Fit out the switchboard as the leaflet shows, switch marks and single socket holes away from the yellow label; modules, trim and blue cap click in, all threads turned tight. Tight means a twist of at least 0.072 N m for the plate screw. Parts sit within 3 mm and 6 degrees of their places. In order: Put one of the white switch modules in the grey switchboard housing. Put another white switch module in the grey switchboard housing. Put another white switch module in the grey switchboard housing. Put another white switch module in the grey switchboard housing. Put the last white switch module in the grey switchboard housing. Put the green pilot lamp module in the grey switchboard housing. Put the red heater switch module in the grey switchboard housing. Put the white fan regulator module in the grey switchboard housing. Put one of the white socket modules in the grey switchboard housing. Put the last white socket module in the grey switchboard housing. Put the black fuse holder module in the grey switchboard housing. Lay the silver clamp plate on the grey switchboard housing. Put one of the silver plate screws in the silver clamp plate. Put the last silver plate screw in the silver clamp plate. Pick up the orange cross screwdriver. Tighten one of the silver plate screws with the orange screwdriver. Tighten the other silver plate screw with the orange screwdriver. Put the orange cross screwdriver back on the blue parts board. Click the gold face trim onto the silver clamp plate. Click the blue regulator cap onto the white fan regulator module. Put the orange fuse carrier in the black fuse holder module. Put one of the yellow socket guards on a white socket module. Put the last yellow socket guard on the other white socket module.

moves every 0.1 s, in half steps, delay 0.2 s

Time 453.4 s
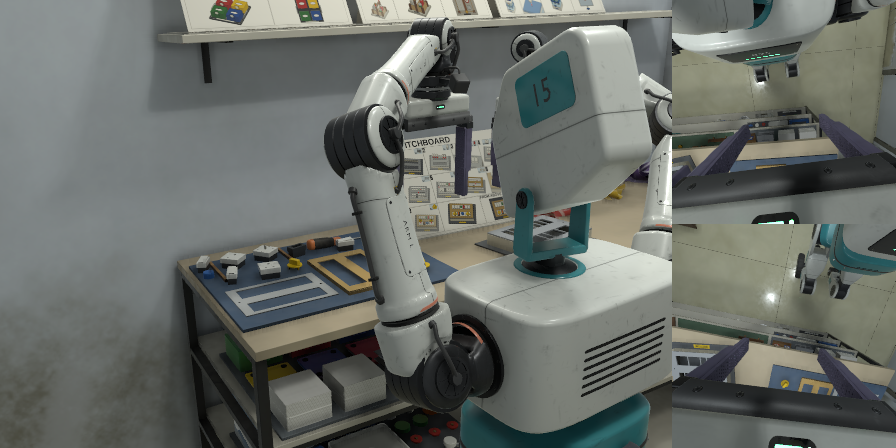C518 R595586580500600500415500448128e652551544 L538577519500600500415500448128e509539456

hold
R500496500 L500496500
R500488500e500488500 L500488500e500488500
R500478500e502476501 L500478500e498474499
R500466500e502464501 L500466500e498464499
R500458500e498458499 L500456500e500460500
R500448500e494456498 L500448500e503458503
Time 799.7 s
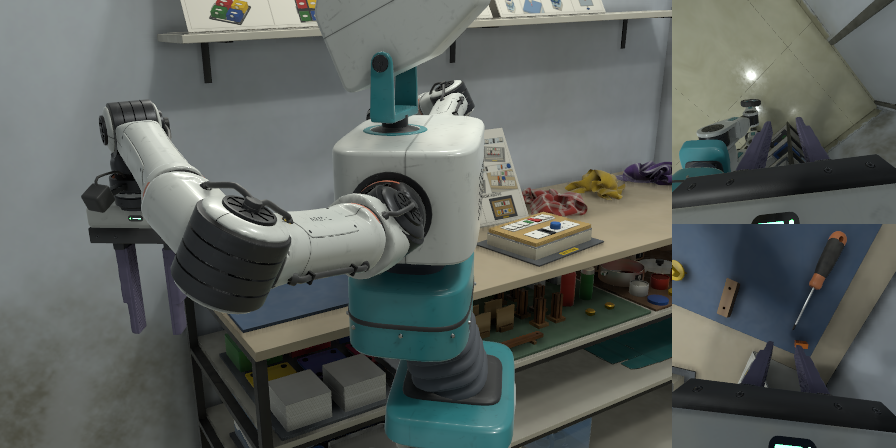C518 R527637700500600499432501573040e567551637 L439597444500600500401500513044e477547381

R491516518
R498502508
hold
hold
hold
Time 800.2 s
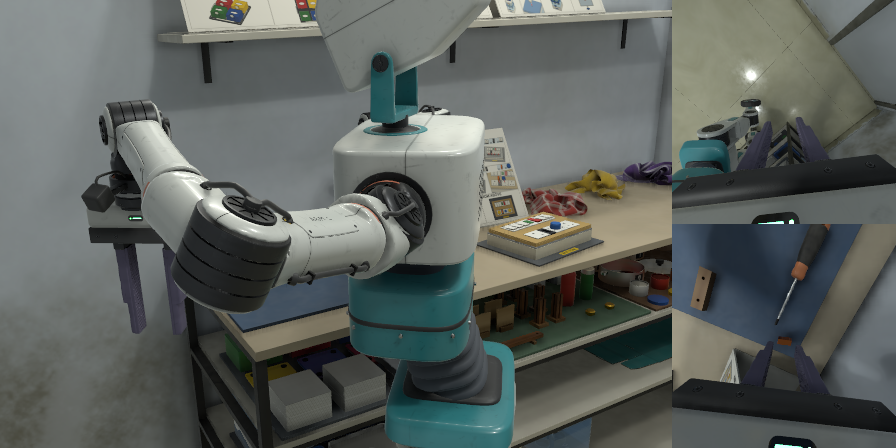C518 R523641707500600500432500573040e557567641 L439597444500600500401500513044e477547381

R498528499500500500503
R498552499
R498552499
R499538502
R500520500
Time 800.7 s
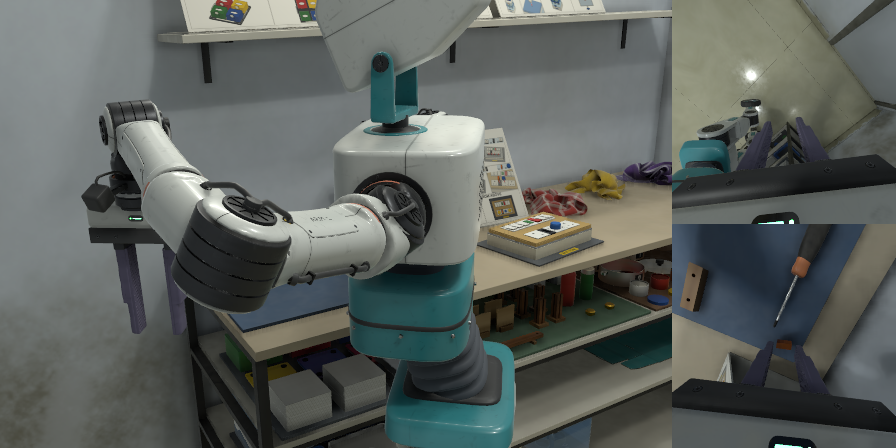C518 R522649707500600500432500573040e555570641 L439597444500600500401500513044e477547381

hold
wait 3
R500500500500500500460
R500500500500500500460
R500500500500500500460
R500500500500500500460
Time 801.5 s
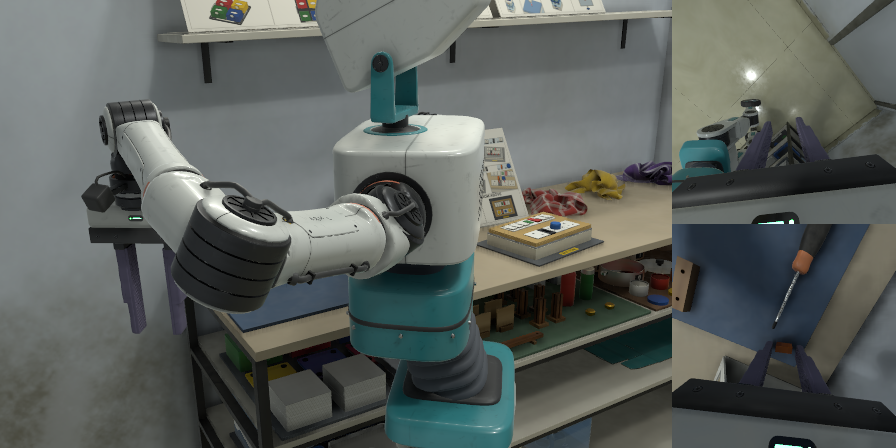C518 R522652707500600500432500573043e555571641 L439597444500600500401500513044e477547381

R500500500500500500490
R500500500500500500490
R500492500500500500490
R500474500
R502448499
R508422494
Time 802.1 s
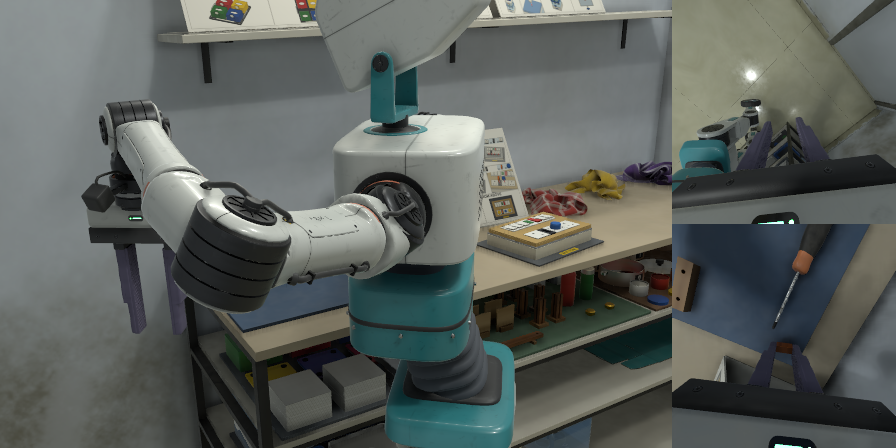C518 R522650707500600500432500573029e555569641 L439597444500600500401500513044e477547381

R526420482
R549438466500502500500e560412478
R575464448
R600486435498504501500
R614498428498506501500
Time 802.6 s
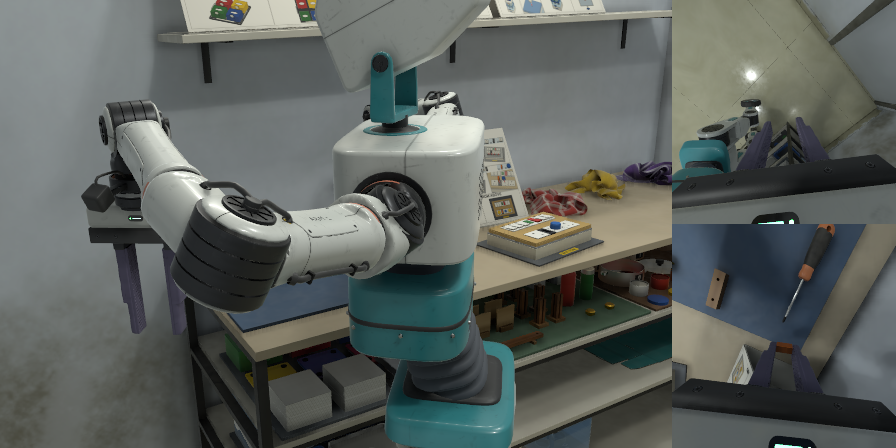C518 R530633702500600501432499573029e569549636 L439597444500600500401500513044e477547381

R616502429
R616500435496504499500
R619500440496504499500
R621500447498504499500
R622500451500504500500
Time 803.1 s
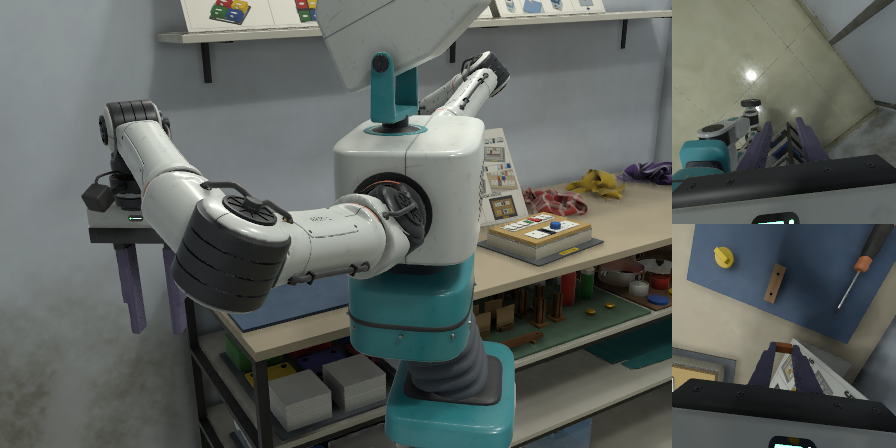C518 R560632684500600500435500576029e588533618 L439597444500600500401500513044e477547381

R624500458499504498500
R625500463499504498500
R628500467498504499500e545516452
R630500472500504500500
R631500479501504498500
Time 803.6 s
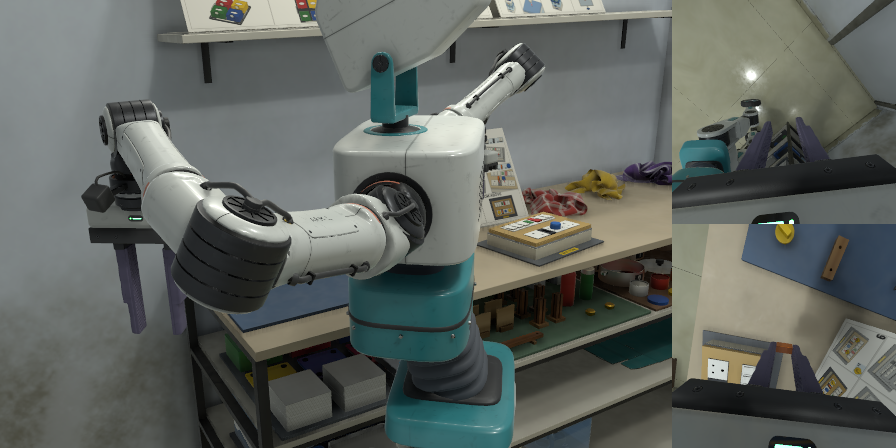C518 R594632672500600500438500579029e601532603 L439597444500600500401500513044e477547381

R632500483499504498500
R620502486499504498500
R603506490
R574512494501502498500
R540522497
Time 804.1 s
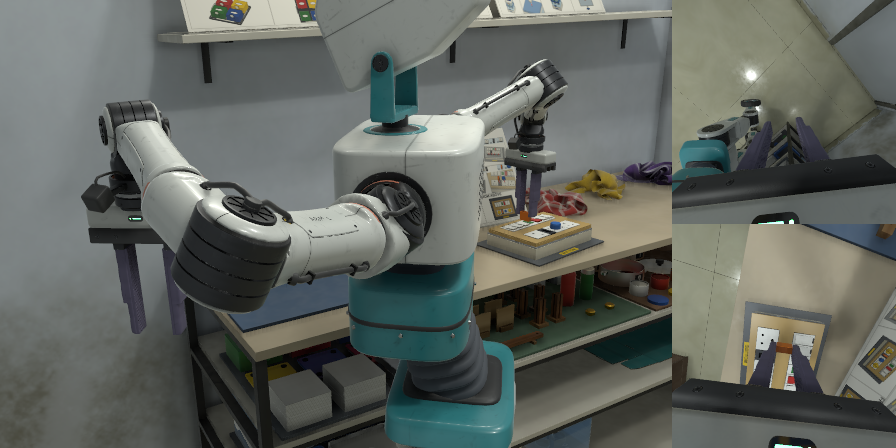C518 R628633666499600500441500581029e608542598 L439597444500600500401500513044e477547381

R516522501
hold
hold
hold
R500500500
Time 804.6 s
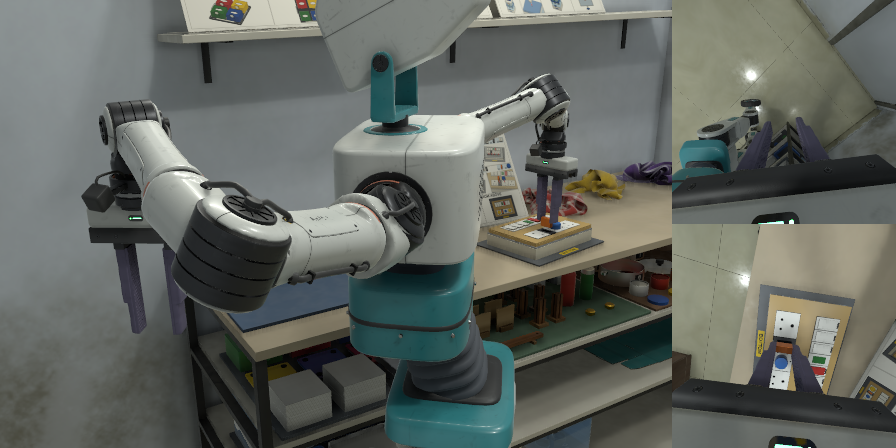C518 R637636666500600500442500581029e609546600 L439597444500600500401500513044e477547381

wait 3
R500510500
R501520498
R500520500
R500512500
R500508500
